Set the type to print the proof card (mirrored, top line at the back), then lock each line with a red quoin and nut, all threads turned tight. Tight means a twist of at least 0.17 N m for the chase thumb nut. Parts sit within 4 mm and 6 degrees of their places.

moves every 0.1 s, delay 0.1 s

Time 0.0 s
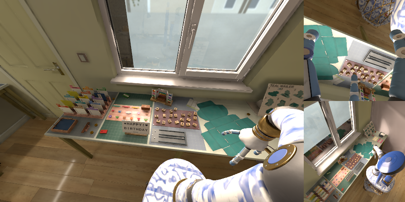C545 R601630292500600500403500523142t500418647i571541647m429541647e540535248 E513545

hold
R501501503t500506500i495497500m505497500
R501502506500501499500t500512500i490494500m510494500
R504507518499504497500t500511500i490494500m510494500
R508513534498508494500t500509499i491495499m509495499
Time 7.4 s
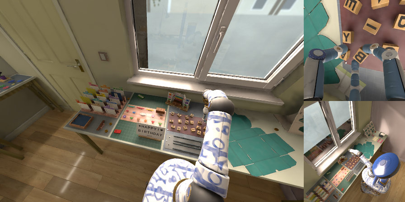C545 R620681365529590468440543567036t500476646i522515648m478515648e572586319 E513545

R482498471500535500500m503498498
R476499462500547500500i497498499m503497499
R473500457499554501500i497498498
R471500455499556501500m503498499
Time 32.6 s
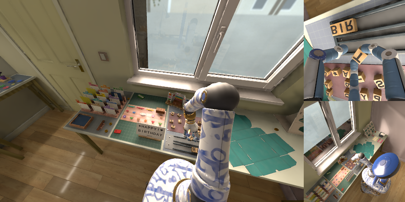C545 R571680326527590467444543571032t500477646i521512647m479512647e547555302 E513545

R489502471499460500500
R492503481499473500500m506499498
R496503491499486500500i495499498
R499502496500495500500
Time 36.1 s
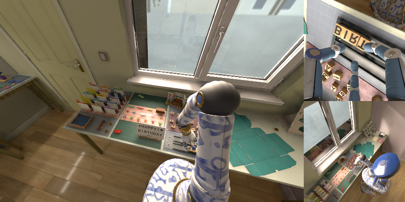C545 R566681320540590482419544539043t500471646i526515647m475515646e540550297 E513545

R472500558500543501500
R472500560500544501500
R473500560500545501500
R473501559501544500500
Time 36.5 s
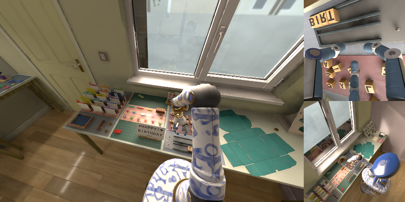C545 R554681344521590462457544579043t500471646i526515647m475515646e542564312 E513545

R477502553501539500500
R481502543501532500500
R489503527501521500500
R495505513501510500500
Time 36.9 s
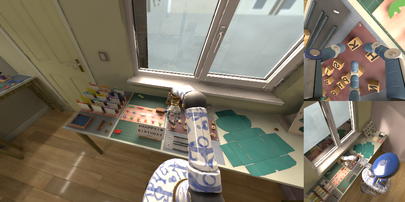C545 R543681366497590456507544590043t500471646i526515647m475515646e543582324 E513545

R499505505501504500500
hold
R501502500
hold
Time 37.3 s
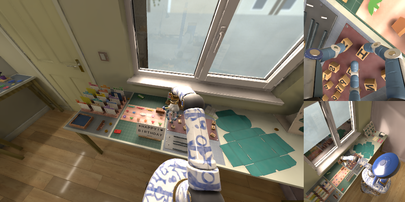C545 R541683370493590457515544589043t500471646i526515647m475515646e544586326 E513545

hold
hold
E498500
E484500
E456499
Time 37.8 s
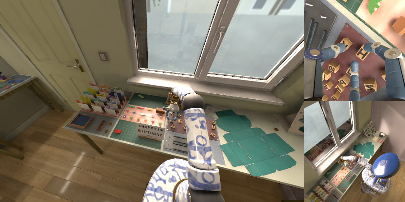C545 R541683370493590457515543589043t500471646i526515647m475515646e543586326 E513545

E422498
E391498
E370497
E361497
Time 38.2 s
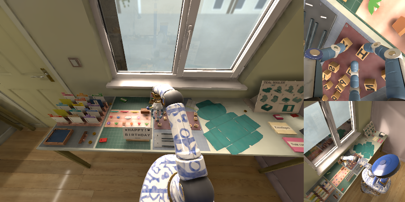C545 R501684377504590457491543590043t500471646i526515647m475515646e515586335 E497545

E365497
E383498
E413499
E449499
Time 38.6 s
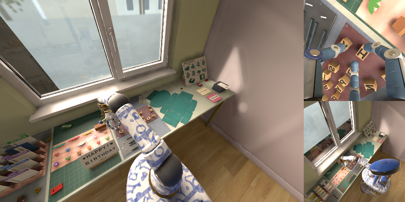C544 R419684355527590466443543570043t500471646i526515647m475515646e454587327 E464544

hold
hold
hold
hold
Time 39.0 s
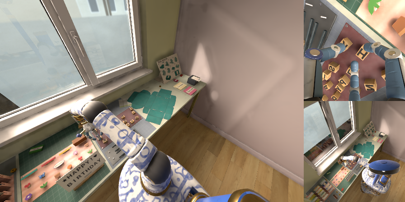C544 R398684339533590472432543559043t500471646i526515647m475515646e437587318 E454544

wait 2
R500502501
R500504501
R500507501
R499509501
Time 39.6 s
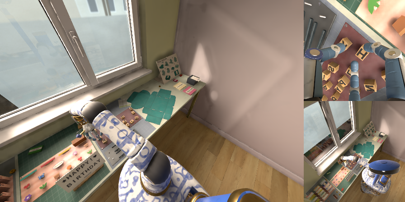C544 R398685339533590472432543559043t500471646i526515647m475515646e437588318 E454544

R499510500
R500509500t500502500i497498500m502499500
R501505500t500504500i495497500m504497500
R500502500t500504500
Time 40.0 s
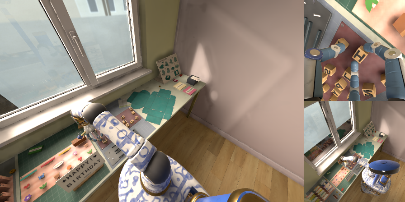C544 R398689340533590472432543559042t500471646i525515647m475515646e436590319 E454544

R500501500t500502499i496498498m503498499
Rt500511495i484491492m515491493
Rt500520491i475486485m525486486
Rt500521490i472485482m529485482
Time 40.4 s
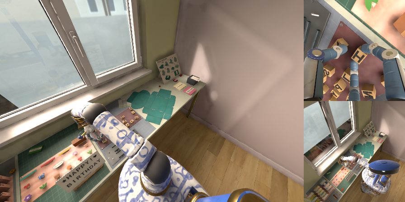C544 R398690340533590472432543559031t500477645i520511645m478511646e436591319 E454544

Rt500511495i474490485m526490485
R500499500t500484508i503506503m498505503
R500495500t500479510i503507504m498507503
R500490500t500477510i503508504m498508503
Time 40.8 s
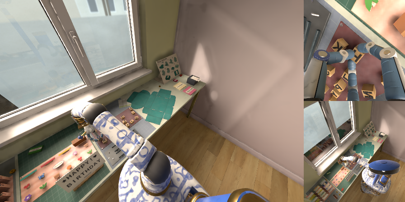C544 R398690340533590472432543559019t500490640i520505644m479505645e436591319 E454544

R500485500t500495502i500508502m501507501
R501482500t500503499i499504500
R505484499500503499500t500506498i498500499m502500500
R510487497500509499500i498498498m502498499
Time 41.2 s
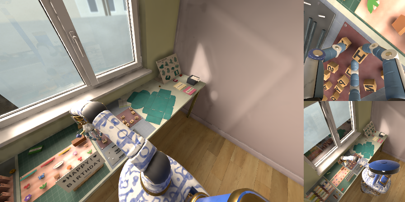C544 R398684340533590472432543559038t500473648i523515648m478514648e437587318 E454544

R525493493500521500500t500502499i498497498m502497499
R540498489500533500500i498498498
R553499486499543500500i497498499m502498499
R560499484499550500500m503498498
